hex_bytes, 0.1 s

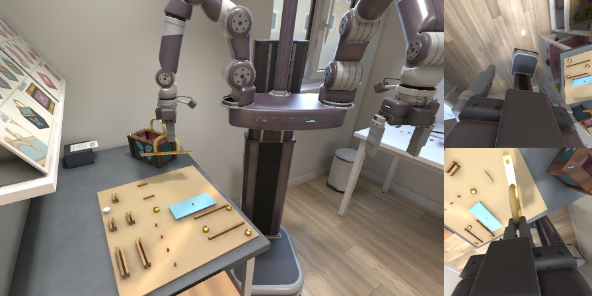R -188 368 808, 1 100 -2, -15 2 99, 11. L 417 254 501, 0 100 0, -100 0 -1, 94. Base. Camera 578, 1 45 89, 100 -1 0

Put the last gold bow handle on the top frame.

8E38F379B8027FA914FF1800800800800800800000800800800
